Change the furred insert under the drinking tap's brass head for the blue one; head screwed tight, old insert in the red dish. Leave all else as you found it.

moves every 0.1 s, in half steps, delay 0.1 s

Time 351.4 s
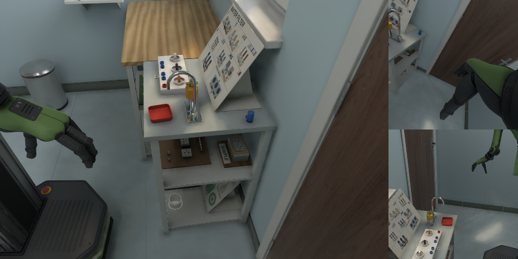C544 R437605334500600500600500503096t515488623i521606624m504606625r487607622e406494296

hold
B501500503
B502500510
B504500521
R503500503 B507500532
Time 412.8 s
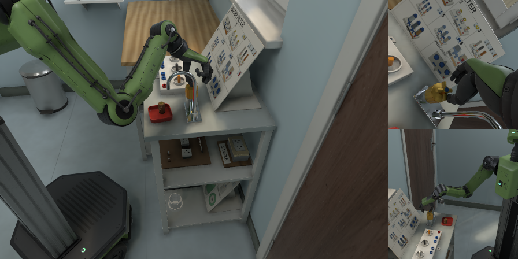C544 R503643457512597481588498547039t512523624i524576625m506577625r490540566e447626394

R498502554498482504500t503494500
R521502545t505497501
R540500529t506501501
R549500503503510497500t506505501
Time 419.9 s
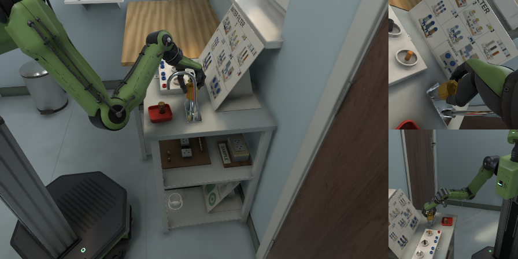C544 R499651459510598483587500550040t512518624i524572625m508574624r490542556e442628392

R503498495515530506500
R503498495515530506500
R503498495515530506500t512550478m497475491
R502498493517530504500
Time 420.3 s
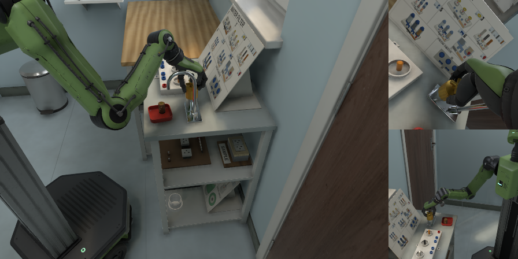C544 R499650458503600492595500532040t511518624i524572625m508574624r490543555e443628392

R502498493514524504500t515550477
hold
R502498496503506500500t519550477
hold
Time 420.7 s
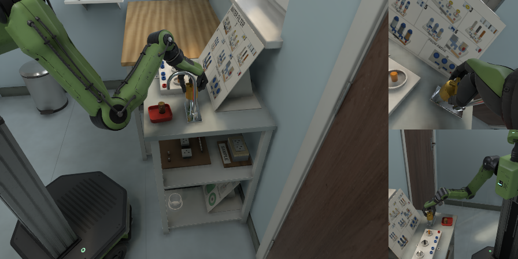C544 R499651459500600501598500518038t507519624i526571625m506574625r490543555e443628391

hold
R503498495t511527493i497487497m499487496
Rt499500500i500499500m500499500
Rt500499500i500501500m500501500
Rt500498500i499503500m500503500
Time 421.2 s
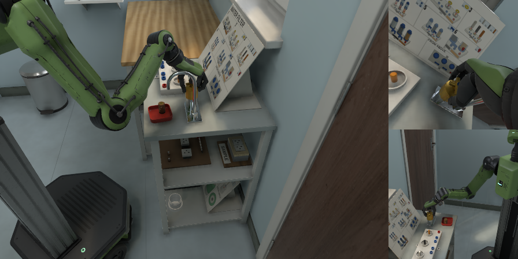C544 R499650458500600501599500517041t507517624i526572626m506575625r490543555e443628391

Rt501498500i499503500m500504500
Rt502492499i499507500m500508500r500499503
Rt505488500i499513500m500513501r500499505
Rt506492500i499508500m501509500r500499505
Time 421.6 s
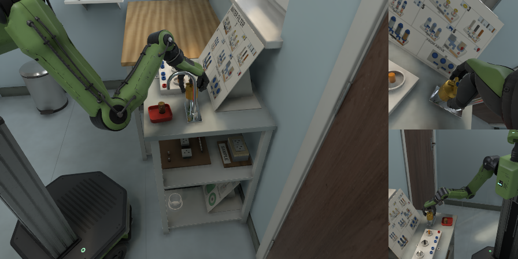C544 R500650458500600501599500516054t509511624i525579626m506581625r490542557e443628391

Rt505498501m501502500r500499506
Rt503502501i499500500m500498500r500499505
R498476501497502500500t501500500i499502500m500499500r500499504
R498436501494504499500m500501500
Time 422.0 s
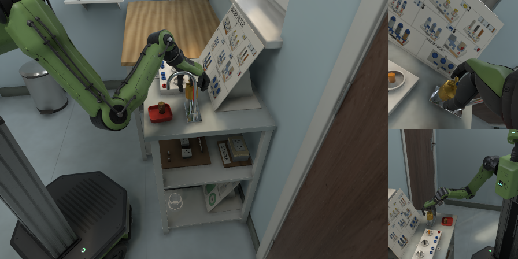C544 R499650458500600501599500516064t514507625i524585626m506586625r490541564e443628391

R495416512497500500500
R485424528500492500500t501500500
R464452538504484502500
R440484534507478502500
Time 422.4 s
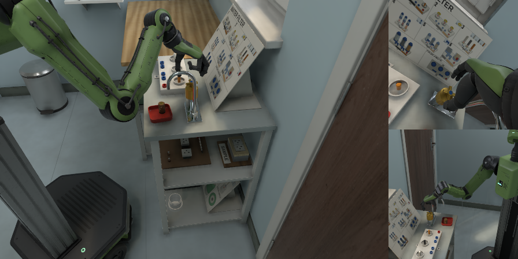C544 R497634462500600500598500519066t515506624i523587626m506587625r490540566e448625398

R429496518506476501500
R432484499502480499500
R450472490497486500500
R471468487496494501500
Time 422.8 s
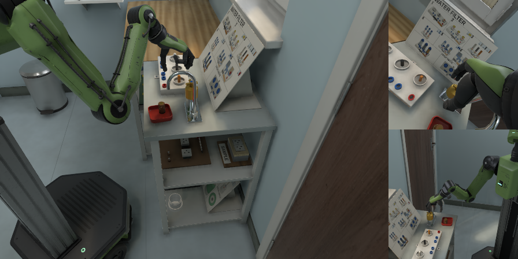C544 R482630464500600502594499534066t515506624i523587626m506587625r490540566e440629401

R488474489496498501500
R498488494497500500500
hold
R500500500
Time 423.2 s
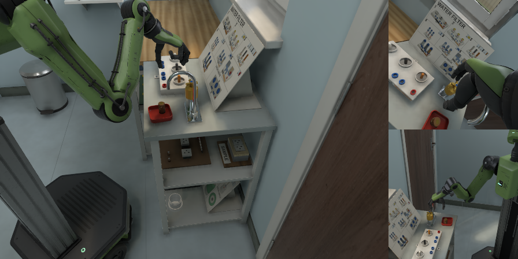C544 R481627462500600500594500535066t515506624i523587626m506587625r490540566e442629402

hold
hold
hold
hold
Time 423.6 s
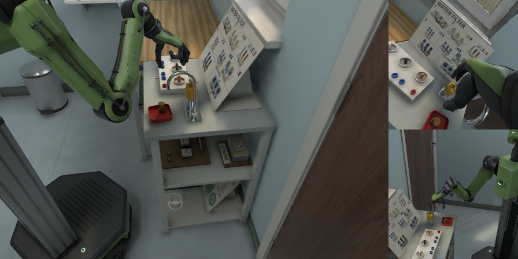C544 R481627462500600500594500535066t515506624i523587626m506587625r490540566e442629402

hold
hold
hold
hold
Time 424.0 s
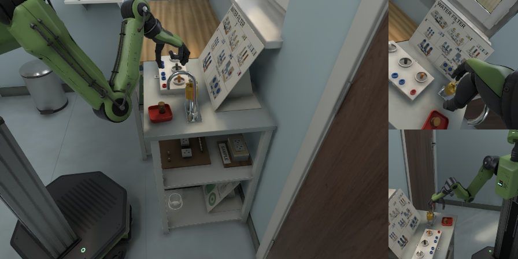C544 R481627462500600500594500535066t515506624i523587626m506587625r490540566e442629402

done
